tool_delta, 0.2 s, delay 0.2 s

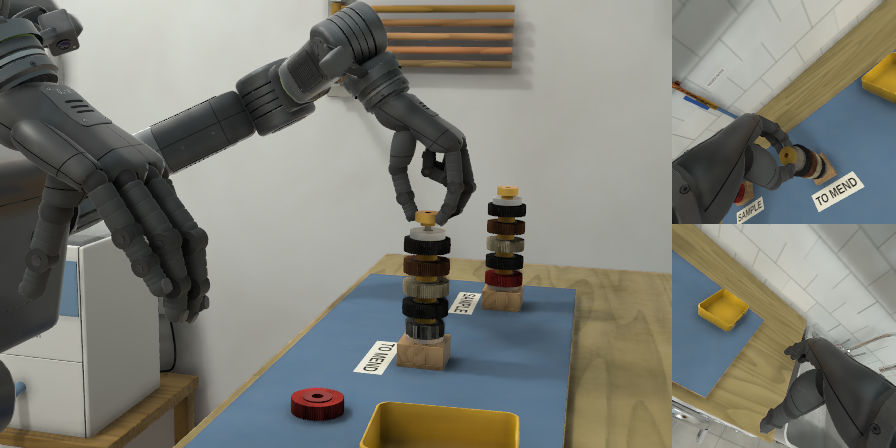R -147 150 577, 0 100 0, 96 0 -27, 96, tips 15 -12 123, 21 106 124, 4 106 125, -13 107 122, -28 104 102. L 108 170 1025, 0 100 0, -95 0 32, 20, tips 14 -30 124, 24 -65 125, 6 -64 125, -10 -40 58, -21 -41 52. Camera 1233, 0 18 98, 100 -1 0

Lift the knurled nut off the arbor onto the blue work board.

R500500500 L501498497500500391486t504474490i498514495m500511495r499499499l500500499
